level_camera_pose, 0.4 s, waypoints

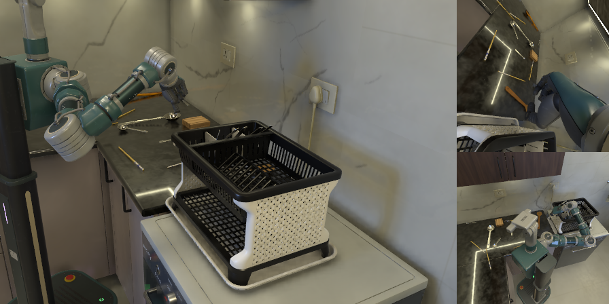R -145 455 1328, 36 93 12, -21 -4 98, 9, tips 18 30 107, 18 64 108, 7 43 74, -10 40 66, -21 39 60. Base. Camera 761, 2 41 91, 100 -4 0
R464614582536593512479496598009t500500500i500500500m500500500r500500500l500500500 B500500500

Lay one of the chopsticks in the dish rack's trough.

R448628602521595521440496580009
